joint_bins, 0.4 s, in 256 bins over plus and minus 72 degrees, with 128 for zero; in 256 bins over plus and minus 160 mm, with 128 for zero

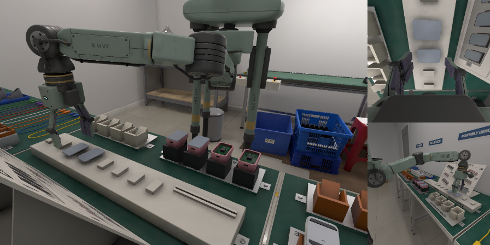R joints -7 108 89 81 73 93 27, 692 -335 52, 0 0 -100, 97 -22 0, 75. Torso joints 618. Base. Camera 1068 118 309, -87 -29 -39, -32 95 1

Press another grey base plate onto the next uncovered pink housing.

127 125 130 130 130 125 127 160 128 128 128 128
